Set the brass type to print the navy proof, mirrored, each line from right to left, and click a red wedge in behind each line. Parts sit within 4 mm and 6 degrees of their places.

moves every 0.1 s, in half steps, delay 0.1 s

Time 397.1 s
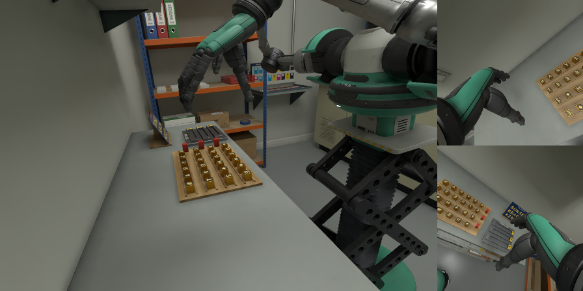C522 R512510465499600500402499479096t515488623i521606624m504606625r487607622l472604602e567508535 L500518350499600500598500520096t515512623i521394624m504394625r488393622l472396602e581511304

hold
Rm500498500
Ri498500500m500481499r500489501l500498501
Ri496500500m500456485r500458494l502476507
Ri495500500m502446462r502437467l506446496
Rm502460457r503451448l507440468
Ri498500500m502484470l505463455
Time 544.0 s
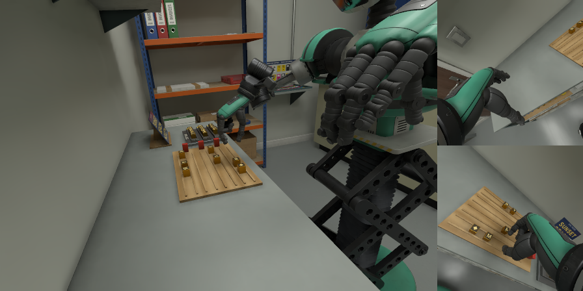C522 R507560403500600501404500474016t515525624i515569625m506543574r490540566l479539560e542542492 L546522311500600500598500520096t515512623i521394624m504394625r488393622l472396602e648500293

R523506408
R516516436498500499500
R509524466
R503520490
R501508498
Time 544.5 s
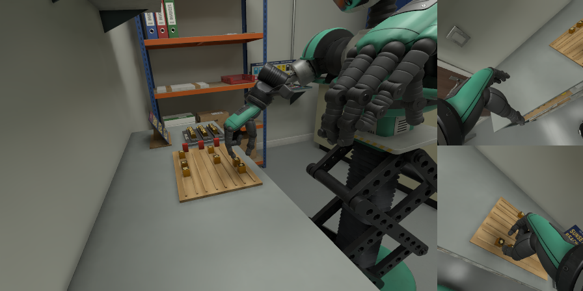C522 R511564386500600500403500474016t515525624i515569625m506544574r490540566l479539560e539543474 L546522311500600500598500520096t515512623i521394624m504394625r488393622l472396602e648500293

hold
hold
R500516500
R500530500
R500538500
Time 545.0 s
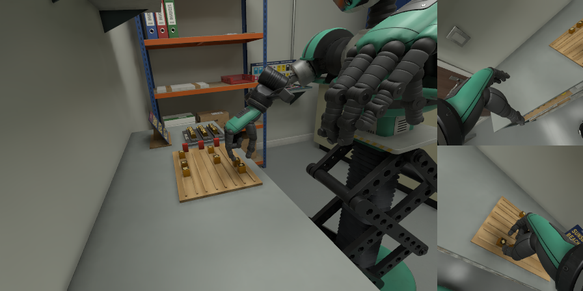C522 R511566386500600500404500474016t515525624i515569625m506544574r490540566l479539560e539544474 L546522311500600500598500520096t515512623i521394624m504394625r488393622l472396602e648500293

R500532500
R500520500
hold
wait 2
Rt500505500i500496500
hold
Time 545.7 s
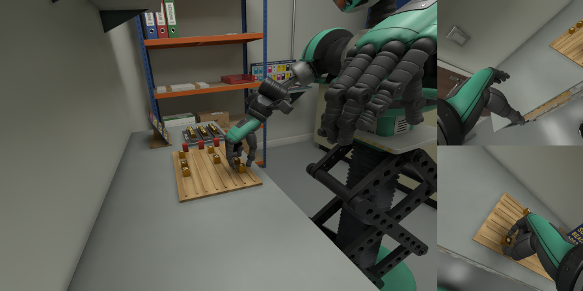C522 R511572386500600500404500474016t515525624i515569625m506544574r490540566l479539560e541546475 L546522311500600500598500520096t515512623i521394624m504394625r488393622l472396602e648500293

Rt500505500i500496500
Rt500504500i500496500
Rt500504500i500496500
Rt500499500i500498500
Rt501506498i501495498m500500499l500500499
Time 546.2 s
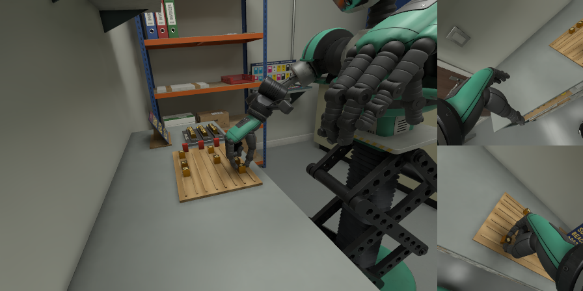C522 R511572386500600500404500474007t515531625i515564626m506544574r490540566l479539560e541546475 L546522311500600500598500520096t515512623i521394624m504394625r488393622l472396602e648500293

Rt501512496i502489496m500500497r500500497l500500497
Rt502518494i503485495
Rm500500497r500500497l501500497
R500486500t502516495i502485495m500500497r500500497l501501497
R500462500t501515495m500500497
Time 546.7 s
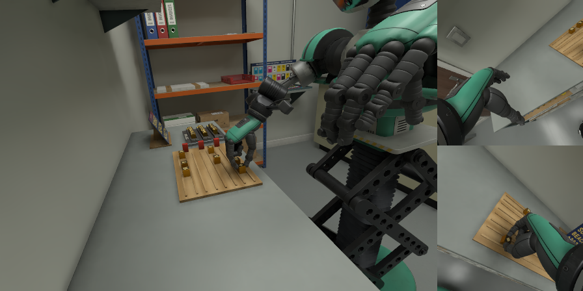C522 R511572386500600500404500474005t515533624i516563625m506544571r490540563l479539557e541546475 L546522311500600500598500520096t515512623i521394624m504394625r488393622l472396602e648500293

R499440506m500500497r500500497l500500498
R497430519m500500497r500500497l500500498e484470505
R491438543
R480458576t502515495m500500497r500501498l500501498
R475482602
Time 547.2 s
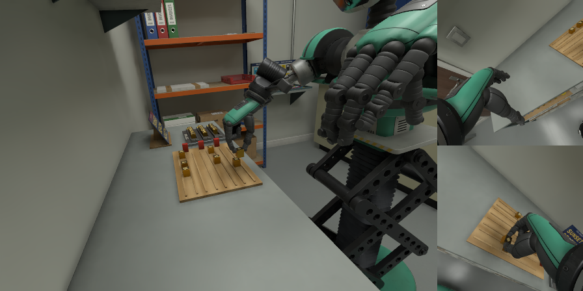C522 R510559390500600500404500474005t515533624i516563625m507544566r490540558l479540553e538541477 L546522311500600500598500520096t515512623i521394624m504394625r488393622l472396602e648500293

R472494612
R474498613501500503500m500501498r499501499l500501499
R474500613e539484606
R474502613e546476606
R472500614r500502499e553472600
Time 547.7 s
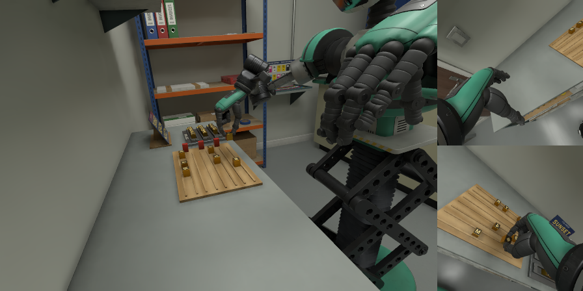C522 R504557417498600500404499474006t515533624i515563625m507545563r490541557l478541551e545540502 L546522312500600500598500520096t515512623i521394624m504394625r488393622l472396602e648500293

R472500614e559466594
R474500613e564460588
R474500613e568452581
R474500613500502500500e570444573
R474506609
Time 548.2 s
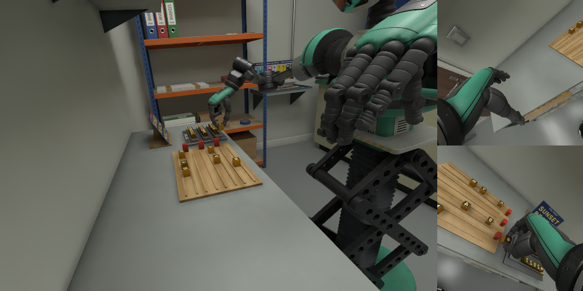C522 R497557446498600500404499474006t515533624i515563625m507545563r490543556l478542551e560531526 L546522312500600500598500520096t515512623i521394624m504394625r488393622l472396602e648500293

R475514598
R481522574
R489532542
R496530516
hold
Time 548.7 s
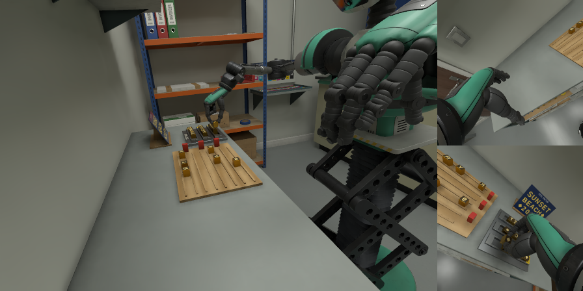C522 R492561468498600500403498474006t515533624i515563625m507545563r490543556l478542551e573519537 L546522312500600500598500520096t515512623i521394624m504394625r488393622l472396602e648500293

hold
hold
R503508499
R504518500
R504524500
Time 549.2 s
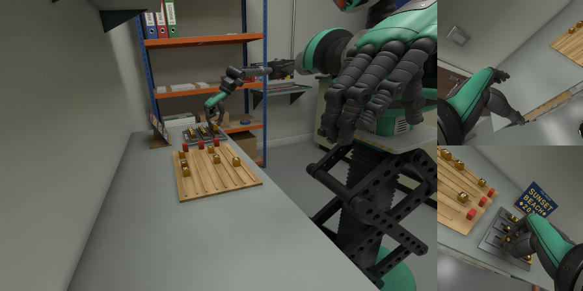C522 R492564468498600500403498474006t515533624i515563625m507545563r490543556l478542551e574519537 L546522312500600500598500520096t515512623i521394624m504394625r488393622l472396602e648500293

R502522501
R499522502
R498520504
hold
R501502503
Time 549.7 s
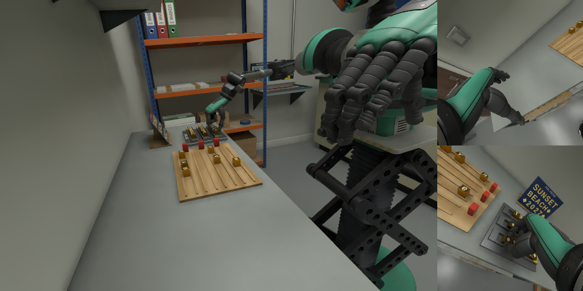C522 R492570469498600500403498474006t515533624i515563625m507545563r490543556l478542551e574520537 L546522312500600500598500520096t515512623i521394624m504394625r488393622l472396602e648500293

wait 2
R500502500t502511497i502488497
Rt501504499i501496499
Rt500499500i500501500
Rt500499500i500501500
Rt500498500i500502500
R500496500t500498500i500502500
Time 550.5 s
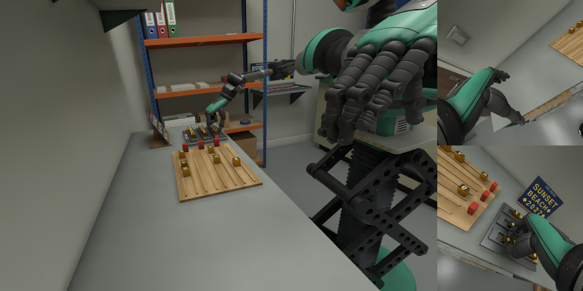C522 R492570469498600500403498474008t515531624i516564625m507545563r490543556l478542551e575520537 L546522311500600500598500520096t515512623i521394624m504394625r488393622l472396602e648500293

R500478500t500497500i500503500
R499458497t500496500i500502500m500499503r500499502l500499501
R493446483m500499507r500500504l500499504
R484448462m500498507r500499504l500499503
R471466435500498500500t500499500i499501500m500500506r500497504l501499505
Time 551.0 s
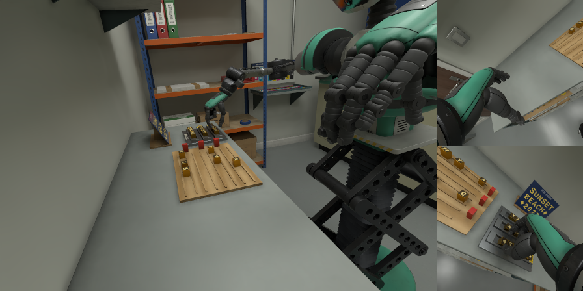C522 R491564468498600500403498475014t515527624i516567625m507544566r490542558l478541553e573520537 L546522312500600500598500520096t515512623i521394624m504394625r488393622l472396602e648500293

R463484415m499500505r500498504
R460496404501498498500m500500502r500498504l501499504e418556420
R460500404t500499500m500500502r500500502e424540417
R463504411r500500502e436530421
R470510423500500500500l500500501e451524431
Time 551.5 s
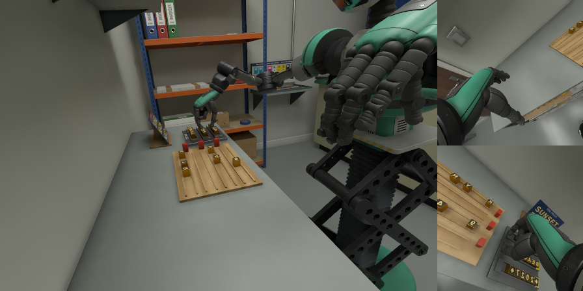C522 R483559447500600500404500473015t515526624i515569625m507543573r490540564l479539559e555533520 L546522311500600500598500520096t515512623i521394624m504394625r488393622l472396602e648500293

R480518449r500500502
R489522474
R497518494
hold
hold
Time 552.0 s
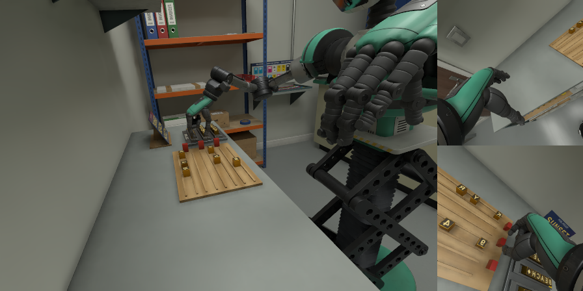C522 R478563435500600501404500473015t515525624i515569625m507543574r490540566l479539560e548538510 L546522311500600500598500520096t515512623i521394624m504394625r488393622l472396602e648500293

hold
R500516500498502499500
R500530500498504499500
R500538500500504500500
R500532500
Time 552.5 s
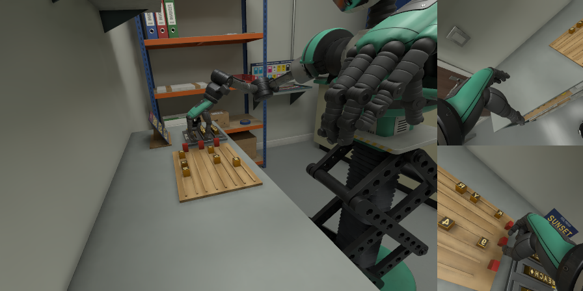C522 R478567435500600500403500474015t515525624i515569625m507543574r490540566l479539560e549539510 L546522311500600500598500520096t515512623i521394624m504394625r488393622l472396602e648500293

R501520498
R500506500
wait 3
Rt500502500i500498500
Rt500504500i500496500
Ri500495500
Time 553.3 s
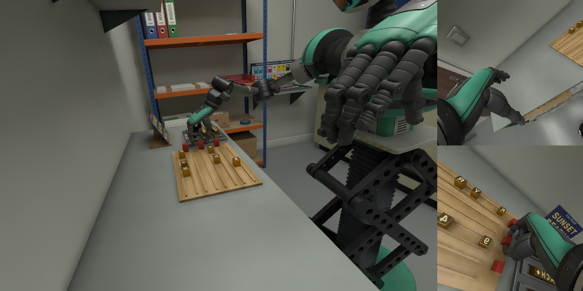C522 R478571435500600500403500475015t515526624i515568625m507543574r490540566l479539560e550540510 L546522311500600500598500520096t515512623i521394624m504394625r488393622l472396602e648500293

Rt500503500i500495500
Rt500503500i501495500
Rt500503500i501495500
Rt500501500i500498499
Rt501507498i501492497m500500499r500501498l500500498
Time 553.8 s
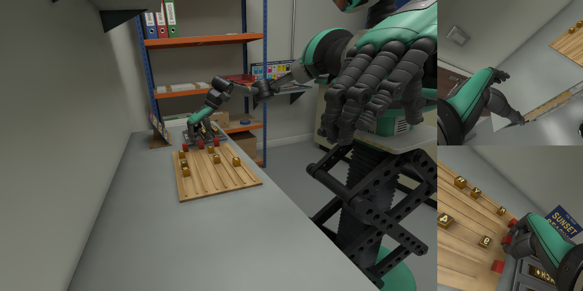C522 R478571435500600500403500475008t515530624i516562626m507543574r490540566l479539560e550540510 L546522311500600500598500520096t515512623i521394624m504394625r488393622l472396602e648500293

Rt501514496i502486495m500500497r500500497l501500497
Rt501516495i502485495r500500497
R502496501t501516495i502485495m500500497r500500497l501501497
R500476500m500500497r500500497
R499452502t502516495m500500497r500500497l500500498
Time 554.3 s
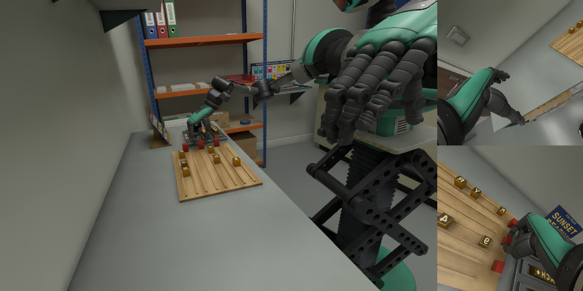C522 R478571435500600500403500475006t515531624i516561625m507543571r490540563l479539556e550540510 L546522311500600500598500520096t515512623i521394624m504394625r488393622l472396602e648500293

R495434509m500500497r500500497l500500498
R491432522
R479450552500498500500m500500497r500501497l500501498
R467474580
R463500591499498502500m500500497l500501498e528478546
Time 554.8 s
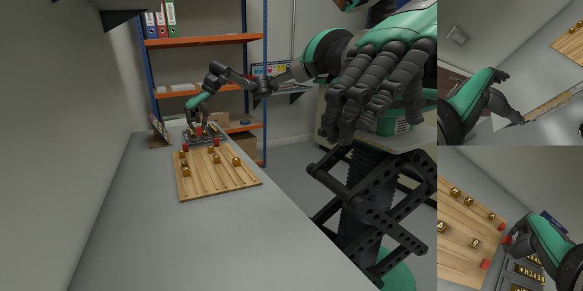C522 R476557440500600500403500475006t515531624i515561625m507544567r490540559l479540553e549536512 L546522311500600500598500520096t515512623i521394624m504394625r488393622l472396602e648500293

R466516582m500501498r499501499
R478530554499498502500
R490534524
R497524505m500501499r500501499l500501499
hold
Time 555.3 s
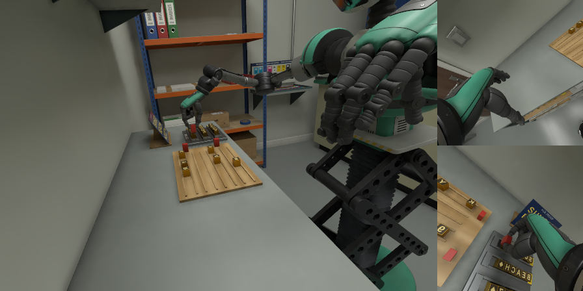C522 R469561457499600499404498473006t515531624i515561625m507545564r490541557l478541551e554533519 L546522312500600500598500520096t515512623i521394624m504394625r488393622l472396602e648500293

R500500500
hold
hold
R501506503
R501512503
R501516503
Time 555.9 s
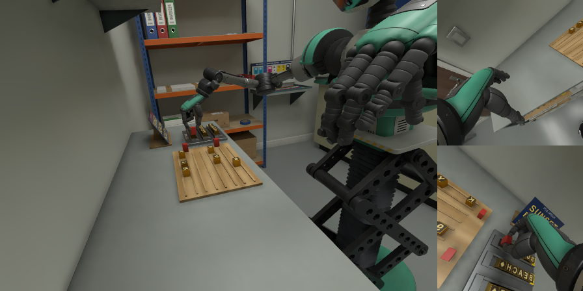C522 R469564457498600499404498473007t515531624i515561625m507545563r490542556l478542550e555534520 L546522311500600500598500520096t515512623i521394624m504394625r488393622l472396602e648500293

R499516502
R500516500
R500514500
R501514498
R500514500
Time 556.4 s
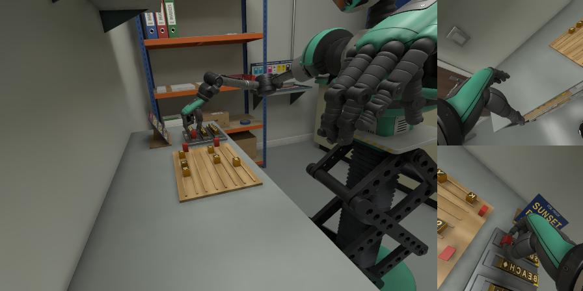C522 R469568457498600499404498473007t515531624i515561625m507545563r490542556l478542550e556535520 L546522311500600500598500520096t515512623i521394624m504394625r488393622l472396602e648500293

hold
R500504500
hold
hold
Rt502520493i503481493r500501500l500500501
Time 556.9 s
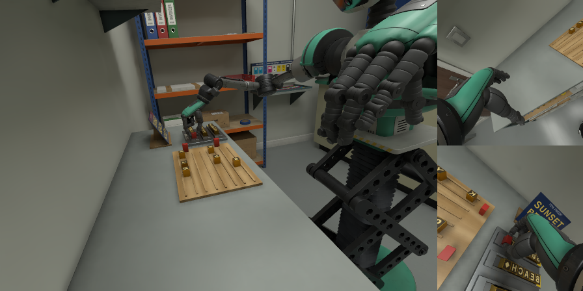C522 R469569457498600499404498473007t515531624i515561625m507545563r490542556l478542550e556535520 L546522311500600500598500520096t515512623i521394624m504394625r488393622l472396602e648500293

Rt504532486i506470485m500499501
R502508501t506538481i508464480
R504516502i508463480
R504524502i508463479m500500499
R504530502t505537481
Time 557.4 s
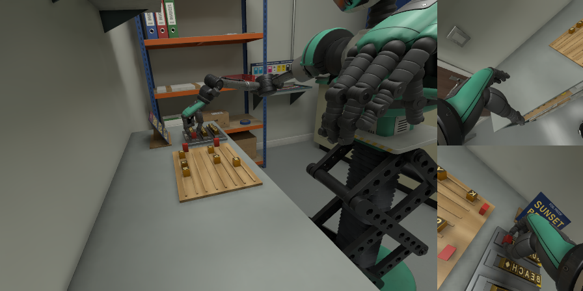C522 R469570457498600499404497473005t516533623i515561625m507544564r490543556l478542551e556536520 L546522311500600500598500520096t515512623i521394624m504394625r488393622l472396602e648500293

R503536504
R503540504
hold
hold
hold
R502526501
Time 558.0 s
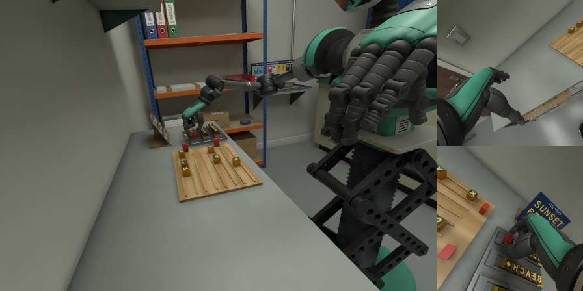C522 R469570457496600499404496473004t515534623i515562625m507545563r490543556l478542551e557536520 L547522311500600500598500520096t515512623i521394624m504394625r488393622l472396602e648500293

R500514500
R498504499
R498498499
R498496499
hold
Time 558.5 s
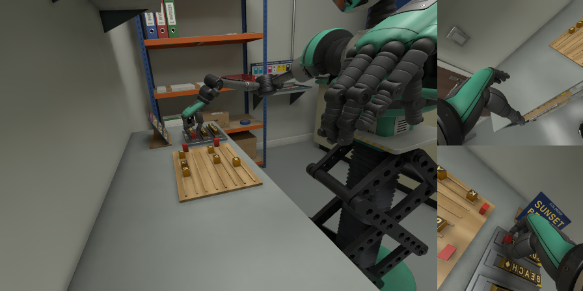C522 R469570457498600499404498473004t515533623i515561625m507545562r490543556l478542551e556536520 L546522312500600500598500520096t515512623i521394624m504394625r488393622l472396602e648500293

hold
Rt502520493i504479492
R501500498t500501500i500499500
R501500498t500499500i500501500
Rt500499500i499502500
R500500500t500499499
R500494500t500498499i500502499
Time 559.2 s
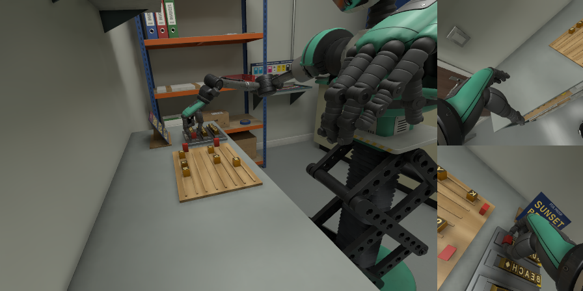C522 R469570457498600499404498473009t515530624i515564625m507545562r490543556l478542551e556536520 L546522312500600500598500520096t515512623i521394624m504394625r488393622l472396602e648500293

R501476498t500494500i500505500m500499504r500498503l501498502
R505456496t500495501m500499506r500497504l500499503
R523450483t500497501i500502500m499500506r500498506l501498505
R546456468501500498500m499500506r500500504l500499503
R569474451m500500502r500500502
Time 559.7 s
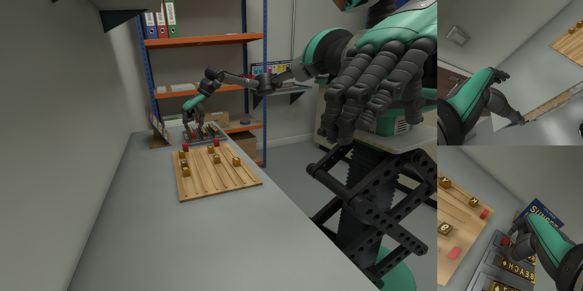C522 R472561455498600499404498473016t515525624i515568625m506544569r490540562l478540556e555534520 L546522312500600500598500520096t515512623i521394624m504394625r488393622l472396602e648500293

R581490441501498498500m500500502r500500502l500500502
R582504439m500500502r500500502e501504498
R572510445r500500502
R549518463m500500502r500500502l501500501
R526526480499500497500m500500502
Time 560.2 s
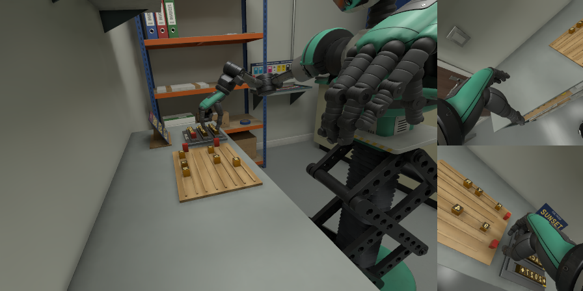C522 R490560441499600500404499472016t515525624i515568625m506543572r490540565l478540558e555535520 L546522311500600500598500520096t515512623i521394624m504394625r488393622l472396602e648500293

R510520494l500500501
Rl500499501
hold
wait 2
R498514499500504500500
R498530499500506500500
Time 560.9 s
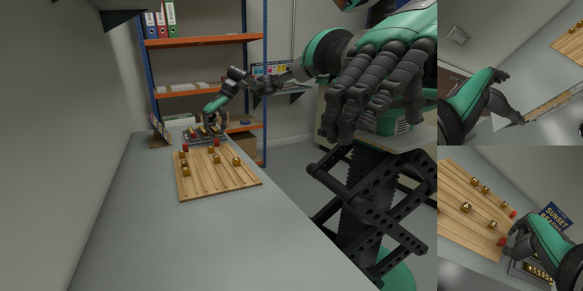C522 R493564439500600500404500473016t515525624i515568625m506543574r490540566l478539559e556536519 L546522311500600500598500520096t515512623i521394624m504394625r488393622l472396602e648500293

R498538499
R500534500
R500520500
hold
R500500500
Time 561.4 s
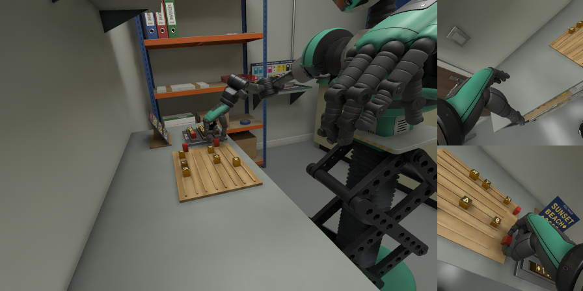C522 R492571439500600500403500475016t515525624i515568625m506543574r490540566l478539559e557539519 L546522312500600500598500520096t515512623i521394624m504394625r488393622l472396602e648500293

hold
Rt500502500
Rt500504500i500497500
Rt500504500
Rt500504500i500497500
Rt500504500i500497500
Ri500497500
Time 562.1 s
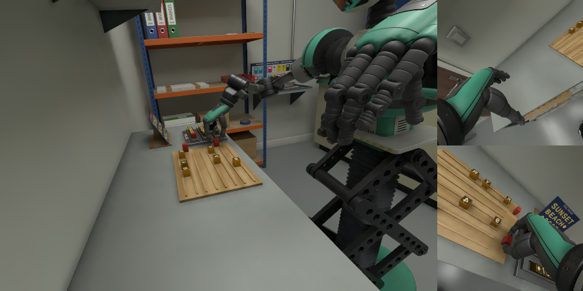C522 R492571439500600500403500475009t515530624i516565625m506543574r490540566l478539559e557539519 L546522311500600500598500520096t515512623i521394624m504394625r488393622l472396602e648500293

Rt500503500i500497500
Rt500502500i500498500
Rt501508498i501492498m500500498r500500498l500501499
Rt501514495i502486495m500500497r500500497l501500497
R500496500t501516495i502485495m500500497r500500497l501501497
R500474500t501516495i502484495m500500497r500500497
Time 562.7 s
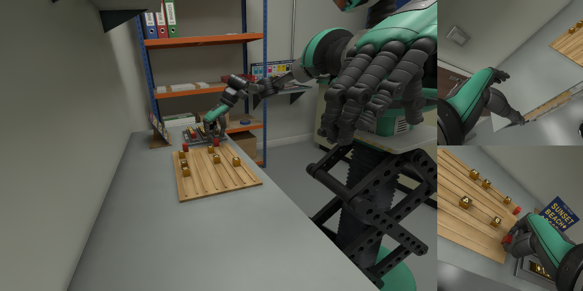C522 R492571439500600500403500475005t515533624i516563625m506543572r490540563l479539557e557539519 L546522311500600500598500520096t515512623i521394624m504394625r488393622l472396602e648500293

R499450502m500500497r500500497l501500498
R495434509m500500497r500500497l500500498
R489432521m500500497r500500497l500500498
R473452551502498501500
R459476578m500500497r500501497l500501498
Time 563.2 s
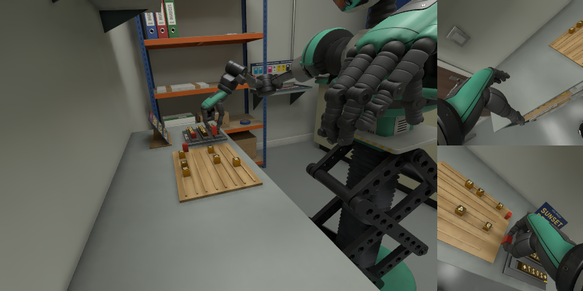C522 R491558442500600500403500475005t515533624i515562625m507543567r490540559l479540554e555535519 L546522311500600500598500520096t515512623i521394624m504394625r488393622l472396602e648500293

R453500588499498502500
R457516581499498502500
R472530553m500501498r499501499l500501498e524484524
R487534525
R497524505
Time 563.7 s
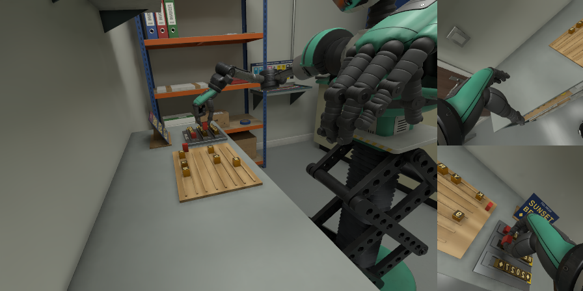C522 R481561460499600500404499473005t515533624i515562625m507544564r490542557l478541551e562530527 L546522312500600500598500520096t515512623i521394624m504394625r488393622l472396602e648500293

Rm500501499r500502499
hold
hold
R502506501
R504512500
R503514499
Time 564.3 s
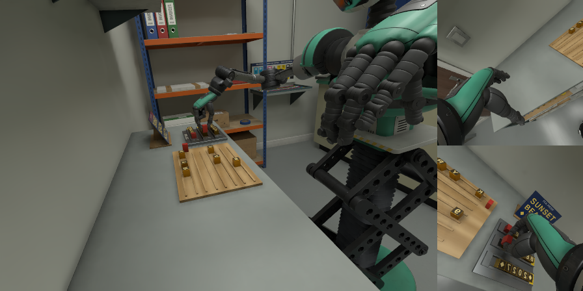C522 R481563460498600500404498473006t515533624i515562625m507545563r490543556l478542551e563530528 L546522312500600500598500520096t515512623i521394624m504394625r488393622l472396602e648499293

R500514500
R500516500
R502516501
R502514501
R500512500
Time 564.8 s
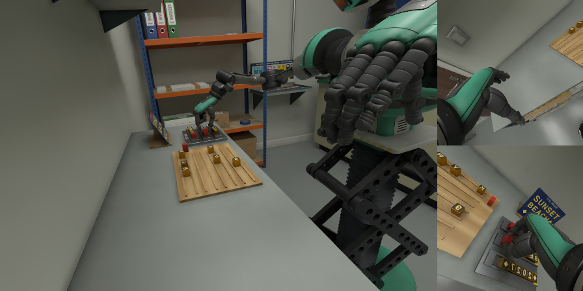C522 R481567460499600500404499473006t515533624i515562625m507545563r490543556l478542551e564531528 L546522311500600500598500520096t515512623i521394624m504394625r488393622l472396602e648499293

R500510500
hold
hold
hold
Rt503526489i505475489m500499501r500499501l500500501
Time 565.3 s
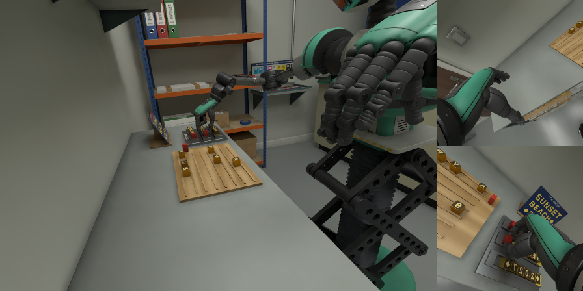C522 R481569460498600500404498473006t515533624i515563625m507545563r490543556l478542551e564531528 L546522312500600500598500520096t515512623i521394624m504394625r488393622l472396602e648499293

Rt505537481i508464480
R502506501t505538480i508463479
R504514502r500501499
R504520502m500501499
R504528502l501500499
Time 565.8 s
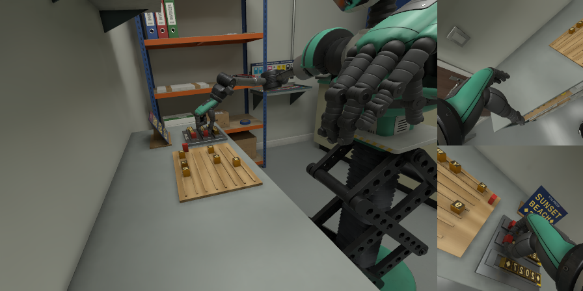C522 R481570461498600500404498473004t515535623i515562625m507544563r490543556l478542551e564531529 L546522311500600500598500520096t515512623i521394624m504394625r488393622l472396602e648499293

R503534504
R503536504
R503536504
hold
hold
R501522503
